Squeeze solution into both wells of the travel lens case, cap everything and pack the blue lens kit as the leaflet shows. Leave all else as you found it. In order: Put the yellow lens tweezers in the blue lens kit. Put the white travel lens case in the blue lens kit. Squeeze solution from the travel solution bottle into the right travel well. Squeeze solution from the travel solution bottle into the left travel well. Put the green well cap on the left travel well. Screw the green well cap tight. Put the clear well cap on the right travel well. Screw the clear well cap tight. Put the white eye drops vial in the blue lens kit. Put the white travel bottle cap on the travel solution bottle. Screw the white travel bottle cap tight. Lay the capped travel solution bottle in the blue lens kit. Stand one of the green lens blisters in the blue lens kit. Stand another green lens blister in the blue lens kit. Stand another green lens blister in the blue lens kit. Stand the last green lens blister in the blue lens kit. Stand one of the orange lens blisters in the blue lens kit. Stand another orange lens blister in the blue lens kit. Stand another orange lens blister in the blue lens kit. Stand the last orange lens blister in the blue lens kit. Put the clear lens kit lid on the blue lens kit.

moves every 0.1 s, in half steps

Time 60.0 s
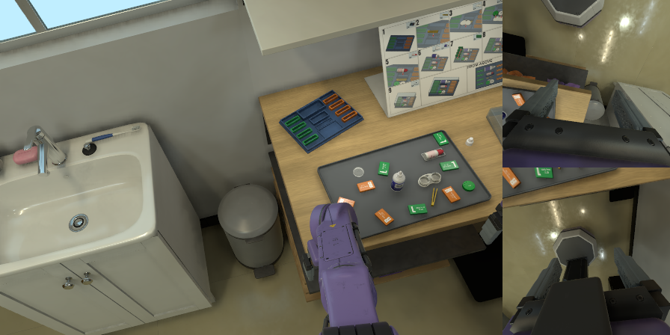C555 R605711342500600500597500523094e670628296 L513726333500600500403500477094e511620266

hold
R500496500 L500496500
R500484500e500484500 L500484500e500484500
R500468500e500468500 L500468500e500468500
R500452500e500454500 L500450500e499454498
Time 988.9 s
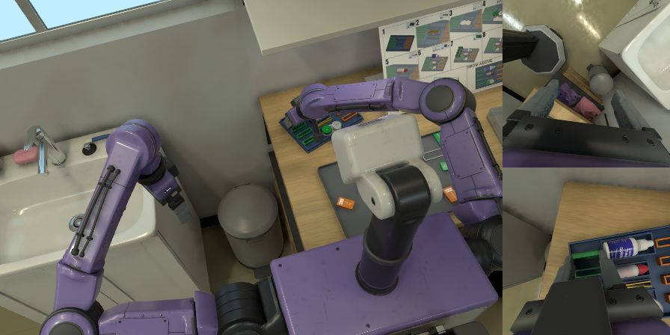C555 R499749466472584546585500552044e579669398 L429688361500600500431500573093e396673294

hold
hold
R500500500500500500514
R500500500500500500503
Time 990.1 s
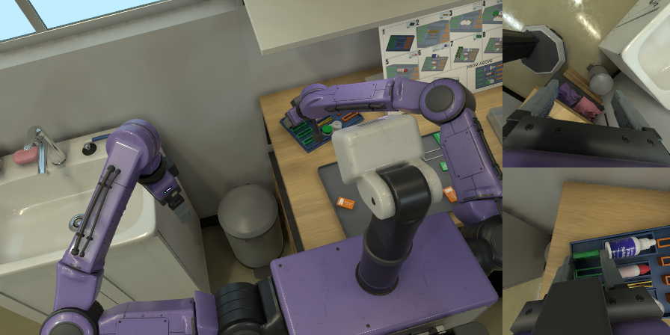C555 R499749466472584546585500552047e579669398 L429688361500600500431500573093e396673294

hold
hold
hold
hold
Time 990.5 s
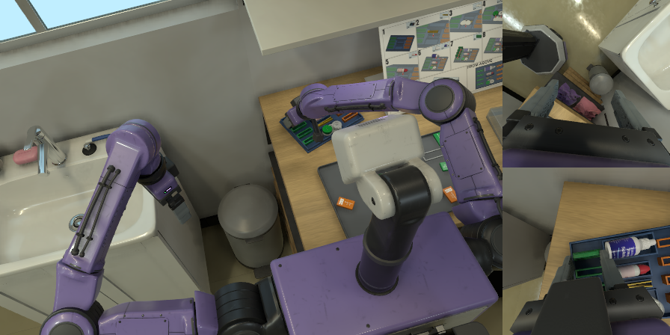C555 R499749466472584546585500552047e579669398 L429688361500600500431500573093e396673294

hold
hold
hold
hold
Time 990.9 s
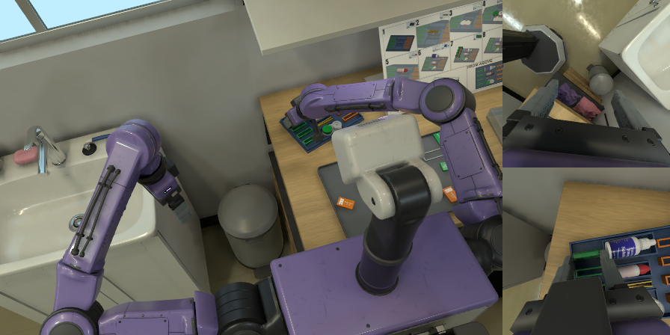C555 R499749466472584546585500552047e579669398 L429688361500600500431500573093e396673294

hold
hold
hold
hold
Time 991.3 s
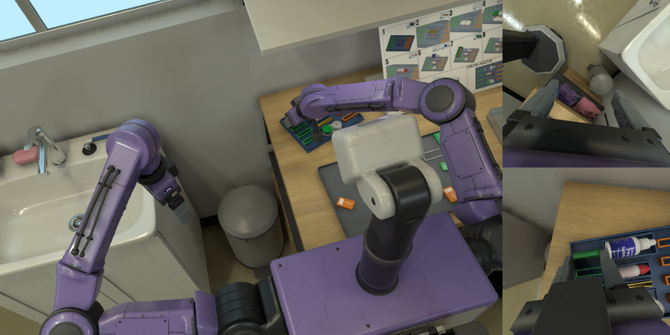C555 R499749466472584546585500552047e579669398 L429688361500600500431500573093e396673294

hold
hold
hold
hold
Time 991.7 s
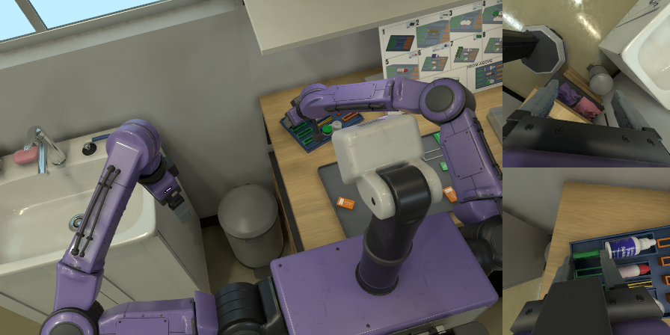C555 R499749466472584546585500552047e579669398 L429688361500600500431500573093e396673294

hold
R500478500e509496500
R505456496499498498505
R525436479494494483500
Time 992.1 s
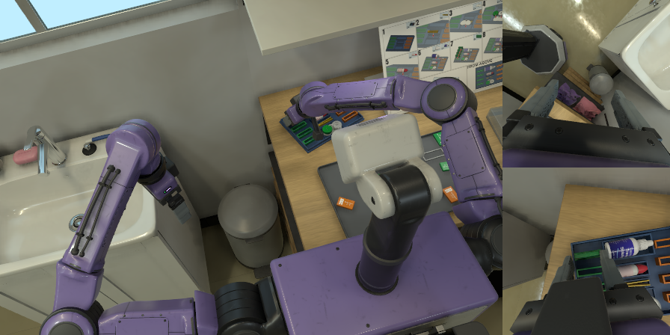C555 R500746466472584546585500552049e580668398 L429688361500600500431500573093e396673294

R549434459485488463500
R573450439476482445500
R588474425470478432500e498468486
R598492418464476429500e490478489
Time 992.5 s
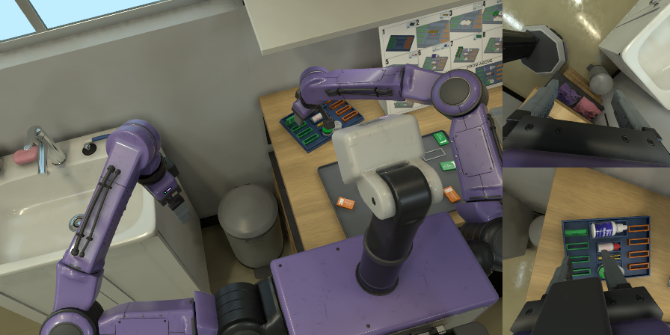C555 R511737456493594534577483561052e582661395 L429688361500600500431500573093e396673294

R601500414461474428504e482484491
R602500416457474429500e476488492
R601500414453474429500e472492491
R601498414449476431500e470494492
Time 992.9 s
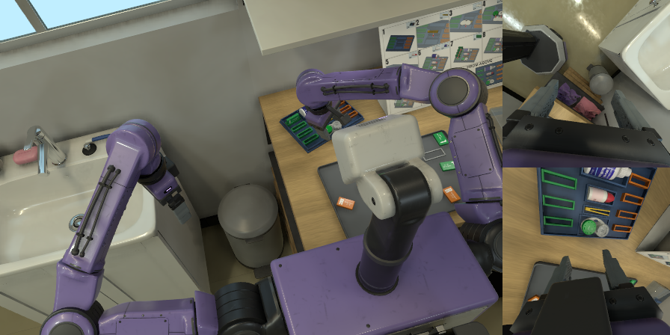C555 R529737441530594513556472578056e580658393 L429688361500600500431500573093e397673294

R601496414447476435505e469496495
R599496415445478436500e468496493
R598498418442480439500e464500495
R592508423444484443500e463510498
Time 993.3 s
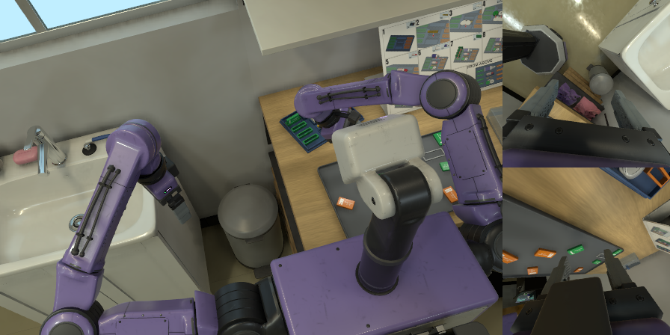C555 R546736426564576491534483593061e575657392 L429688361500600500431499573093e396673294

R579520433449488449500
R555530452463492464500
R530532475480496481505
R513524489
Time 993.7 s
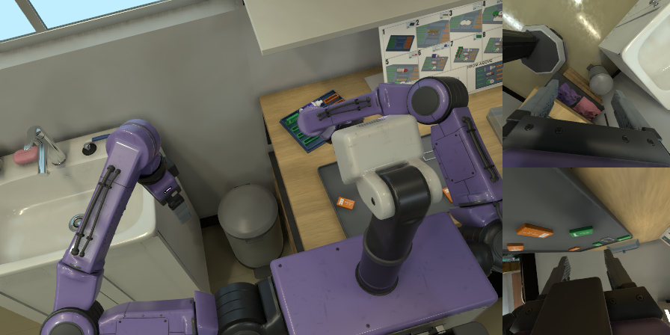C555 R557740417581555479526499597061e570660392 L429688361500600500431500573093e397674294

hold
R501502497499502498497
R500500500
R500500500500500500500
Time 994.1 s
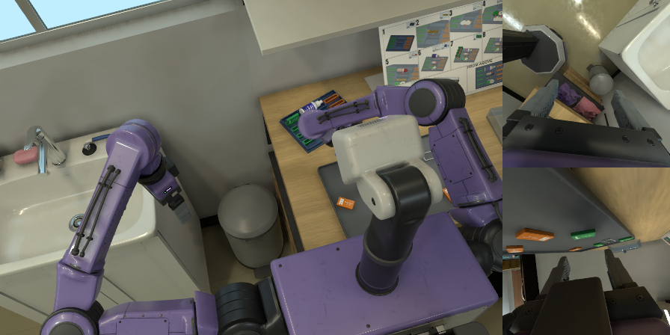C555 R558742416581554478526500596063e570661393 L429688361500600501431499573093e397674294

hold
hold
hold
R504512498500504500500
